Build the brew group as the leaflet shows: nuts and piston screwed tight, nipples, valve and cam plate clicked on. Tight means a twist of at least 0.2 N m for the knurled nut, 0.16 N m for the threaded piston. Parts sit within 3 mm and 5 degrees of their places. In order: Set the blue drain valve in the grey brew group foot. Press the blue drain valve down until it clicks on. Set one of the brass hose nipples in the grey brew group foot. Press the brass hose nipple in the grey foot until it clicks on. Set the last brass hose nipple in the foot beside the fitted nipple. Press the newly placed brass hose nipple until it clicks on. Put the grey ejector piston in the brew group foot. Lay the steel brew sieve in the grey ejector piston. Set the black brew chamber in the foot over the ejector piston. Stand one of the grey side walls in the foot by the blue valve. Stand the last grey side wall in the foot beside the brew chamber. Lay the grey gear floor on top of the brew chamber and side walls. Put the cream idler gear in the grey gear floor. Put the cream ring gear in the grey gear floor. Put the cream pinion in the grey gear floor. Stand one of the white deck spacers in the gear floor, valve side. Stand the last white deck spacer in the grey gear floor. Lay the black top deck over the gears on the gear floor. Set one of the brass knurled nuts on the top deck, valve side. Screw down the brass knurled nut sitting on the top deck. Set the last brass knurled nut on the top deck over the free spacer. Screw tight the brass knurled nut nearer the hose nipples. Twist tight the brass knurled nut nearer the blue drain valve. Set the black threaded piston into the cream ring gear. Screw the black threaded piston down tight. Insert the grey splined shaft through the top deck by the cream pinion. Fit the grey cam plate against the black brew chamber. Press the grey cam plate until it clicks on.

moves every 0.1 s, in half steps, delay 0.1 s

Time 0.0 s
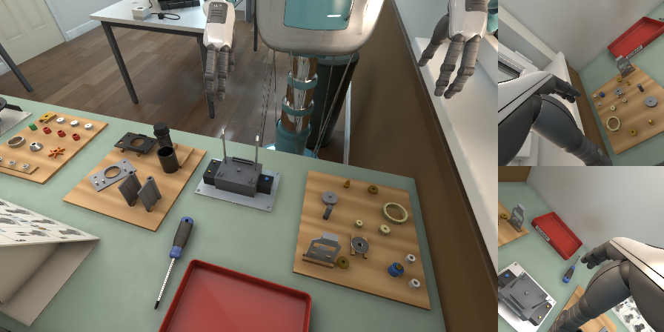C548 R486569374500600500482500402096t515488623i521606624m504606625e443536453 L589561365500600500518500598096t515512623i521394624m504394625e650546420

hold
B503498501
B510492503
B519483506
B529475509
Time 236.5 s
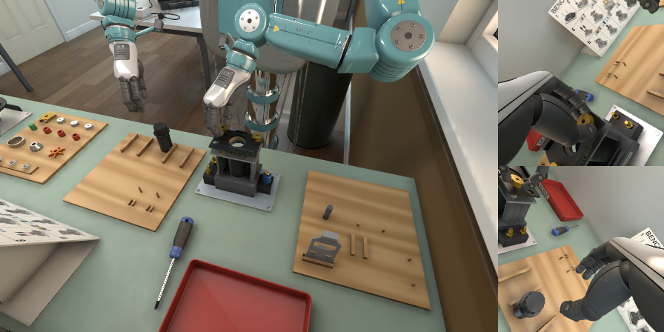C548 R428594395500600500508500400050t515514624i521580626m504579625e387531480 L482597372500600500561500579017t516469624i521438625m504437626e568552370

Lt499495499
hold
Lt500496499i500502499m500502499
Lt500498500i500501500m500501500
Lt500501500i500499500m500499500
Lt500501500i500499500m500499500
Lt500502500i500498500m500498500
Lt500502500i500497500m500497500
Lt500505500i500494500m500494500
Lt500507500i500492500m500493500
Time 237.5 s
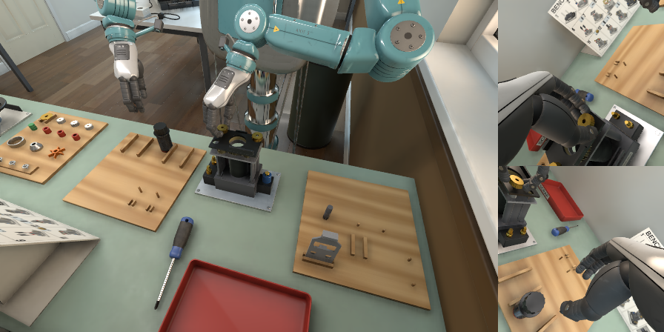C548 R428594395500600500508500400050t515514624i521580626m504579625e387531480 L482597372500600500561500579023t516473625i522435625m504434625e568552370

hold
hold
hold
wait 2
L498500495494500504500
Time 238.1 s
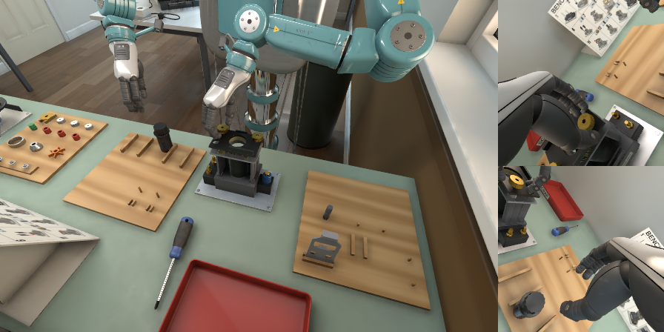C548 R428594395500600500508500400050t515514624i521580626m504579625e387531480 L482597372500600500561500579036t516479625i522428625m504428625e568552370

L497500492491500507500
L497500490488500508500
L498500488489500511500
L505500478493500508500
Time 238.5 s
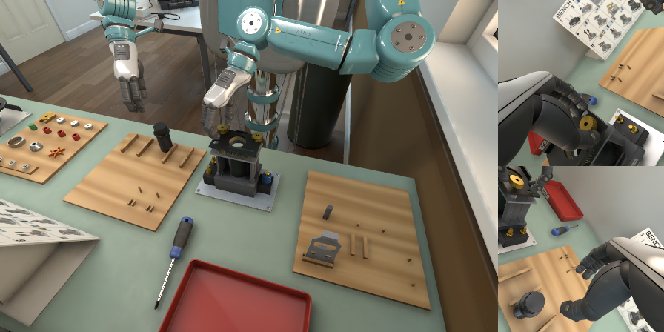C548 R428594395500600500508500400050t515514624i521580626m504579625e387531480 L481597370496600494561507579036t516479625i522428625m504428625e569552370

L510500465t499498499
L499500459t498495499e505482489
L480500464t499493499
L465498479t500492499
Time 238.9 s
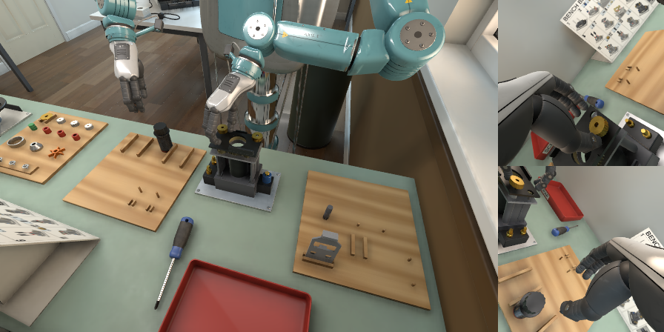C548 R428594395500600500508500400050t515514624i521580626m504579625e387531480 L482597365493599491560512579041t514484625i522428625m504428625e572551370

L461498499t502494499
L468500520t503497500
L480502533t503500500
L499502539t503503501
